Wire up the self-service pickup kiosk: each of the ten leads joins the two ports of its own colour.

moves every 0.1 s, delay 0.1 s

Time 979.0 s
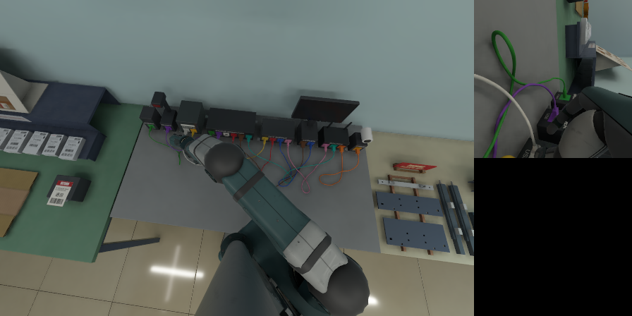C567 R425710365504571570400499507013t515527625i515566625m506543574e489600289 E548569

R499488487
R499490489500499500500
R500494494
hold
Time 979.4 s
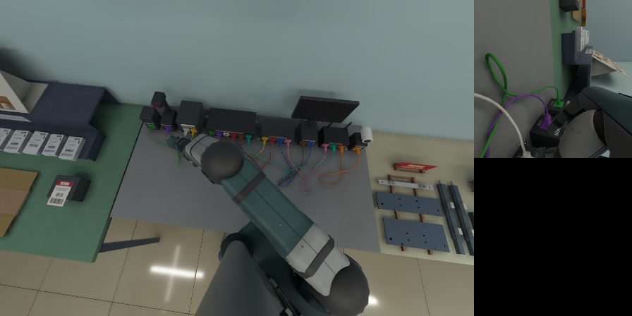C567 R424705359503571570400499505013t515527624i515566625m506543574e488594287 E548569

hold
hold
R514495496497501497500
R528490492495502495500
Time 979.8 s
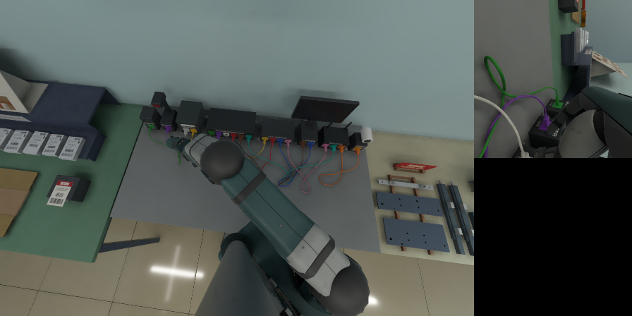C567 R425705359503571570400499505013t515527624i515566625m506543574e488593287 E548569

R540485489493504494500
R546484488492505493500
R550484488490505491500
R552486488490505491500
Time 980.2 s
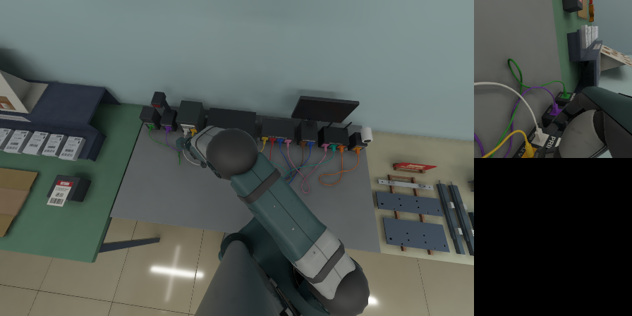C567 R441699354513577562401509510013t515527624i515566625m506543574e493581287 E548569

R554488488490506491500
R555491488489507492500
R555494488489507492500
R552496488489507492500
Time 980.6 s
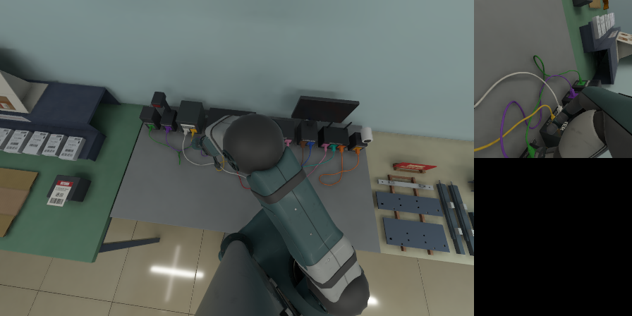C567 R463695348527583549404522516013t515527624i515566625m506543574e502568286 E548569

R539498492492505494500
R524499496495503496500
R518500497496503497500
R521499496495504497500
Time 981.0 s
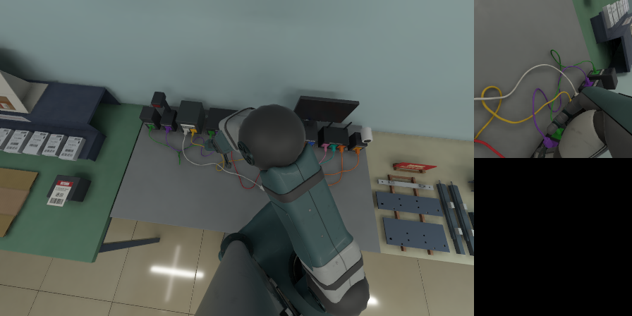C567 R477694344536585539407531519013t515527624i515566625m506543574e508562286 E548569

R534499493493506496500
R546500490491507494500
R553500488489509494500
R555500488488510494500
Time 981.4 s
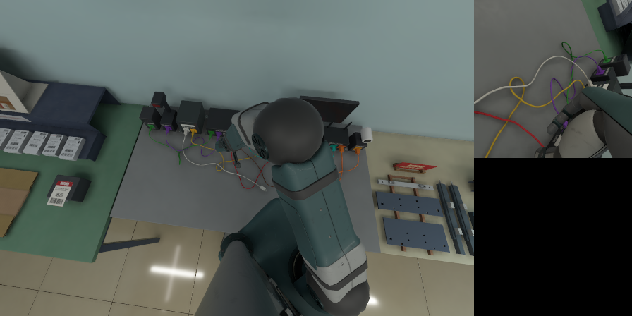C567 R492694340544586526411539523013t515527624i515566625m506543574e514559286 E548569

R555499489488511494500
R555500489488511495500
R552500489488511495500
R547500490489511496500
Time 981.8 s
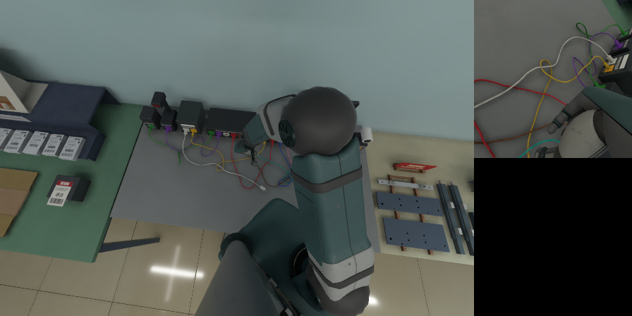C567 R514694334553585505418549529013t515527624i515566625m506543574e523557288 E548569

R541500492490510497500
R533500494493508498500
R519500497496504499500
R507500499
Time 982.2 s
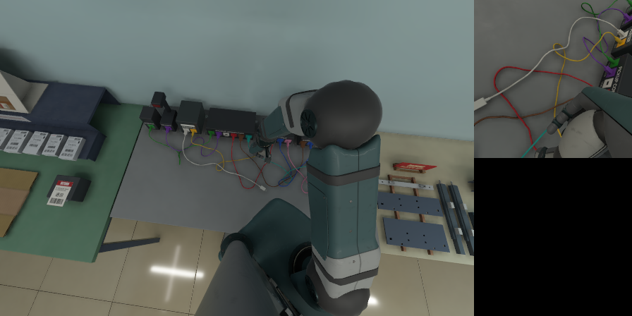C567 R529694330555583487424556532013t515527624i515566625m506543574e532556291 E548569

hold
hold
B498500498
B491500491
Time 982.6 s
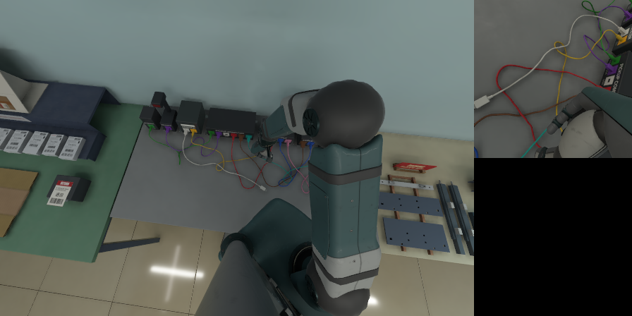C567 R530694330555582487424556532013t515527624i515566625m506543574e533556291 E548569

B482500480
R500499499 B471501467
B462502457
B453502448
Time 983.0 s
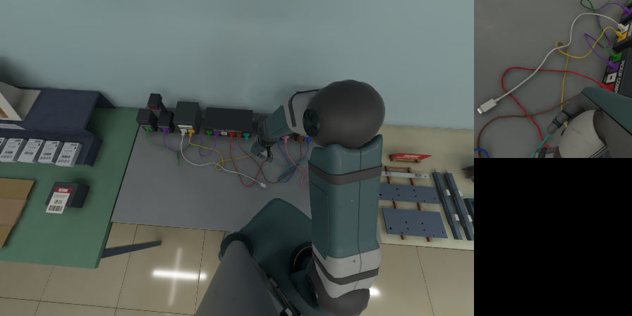C567 R530694330555582487424556532013t515527624i515566625m506543574e533556292 E548569

R500500499 B446503442
R500500499500501500500 B439504434
B434504428
B430505425
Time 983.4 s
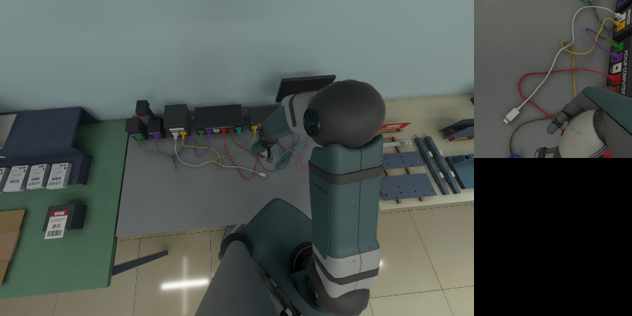C567 R530694330555582486424556533013t515527624i515566625m506543574e533556293 E548569

B428505421
B427506419
B428505422
B429505423
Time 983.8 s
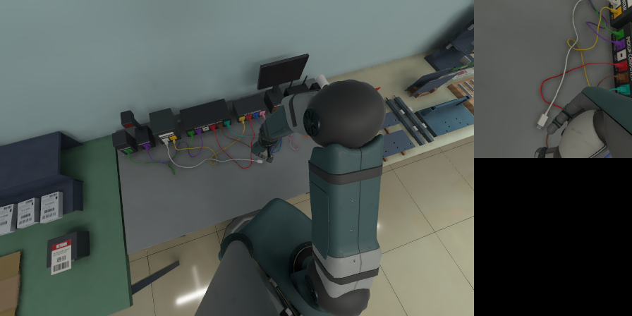C567 R530694330555582486424556533013t515527624i515566625m506543574e533556294 E548569

B434505429
B438504432
B444504440
B452503448
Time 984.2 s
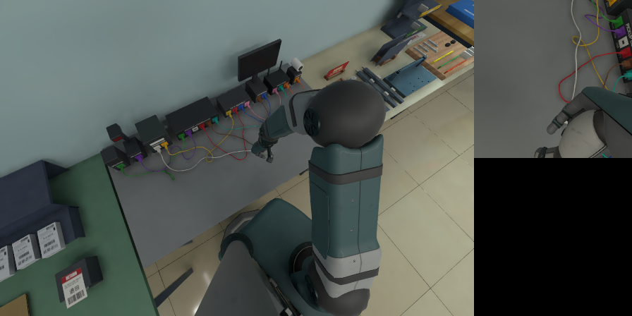C567 R530694330555582486424556533013t515527624i515566625m506543574e534556293 E548569

B460502456
R500500501 B469502468
B478501477
B489501489
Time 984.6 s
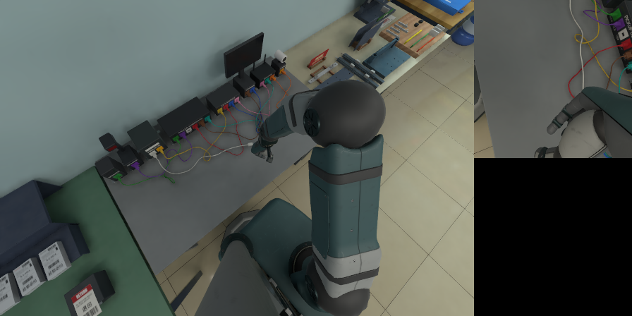C567 R530694330555582486424556533013t515527624i515566625m506543574e533556291 E548569

R500500501500499500500
hold
hold
R500500499
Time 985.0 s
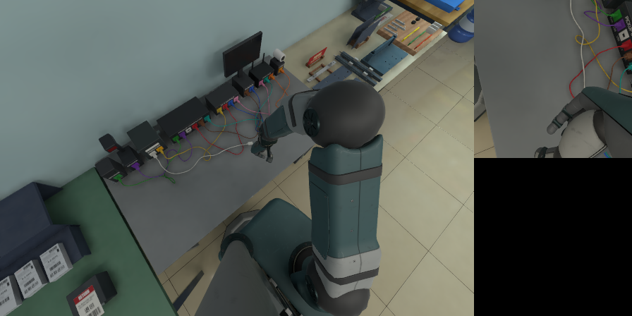C567 R530694330555582487424556532013t515527624i515566625m506543574e533556291 E548569

hold
hold
hold
hold
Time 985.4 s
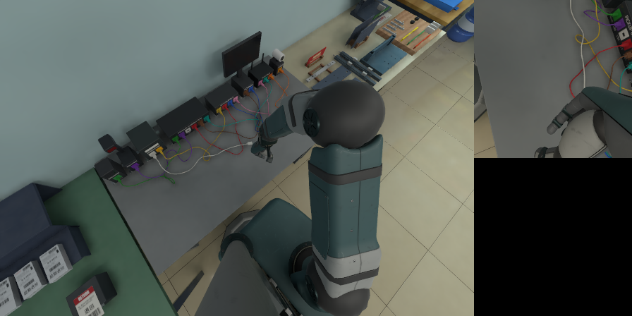C567 R530694330555582487424556532013t515527624i515566625m506543574e533556291 E548569

R500500501500501500500t500499500i500501500 B500500500
R498502506503505501500t500498500i500502500
R497504512506511502500i500502500
R495506517507515504500
R495506519508516504500
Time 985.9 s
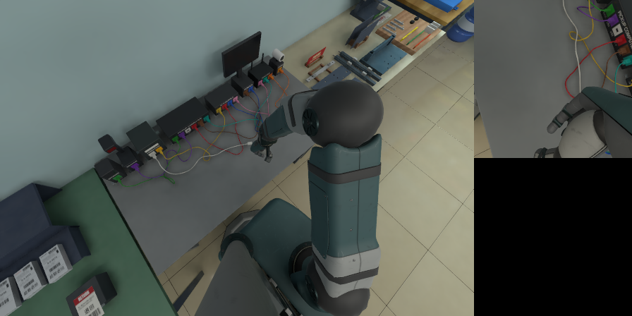C567 R529695331554583486425555537014t515526625i515567625m506543574e533557292 E548569

R494506521509518506500
R494505522510520507500
R494504523510521508500
R494502522510519508500
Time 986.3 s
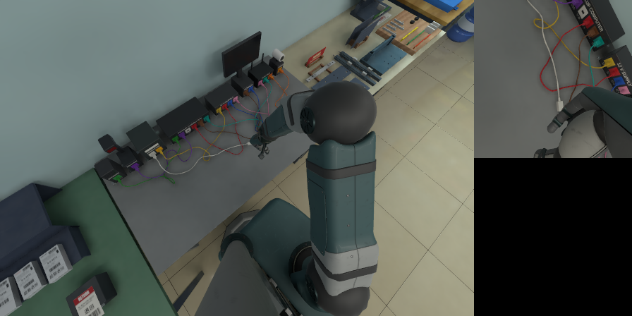C567 R526698341542589484435542564016t515525625i515568625m506543575e533560294 E548569

R496501515507512505500
R498500506503505503500
R498501507503506503500
R496502513506511506500
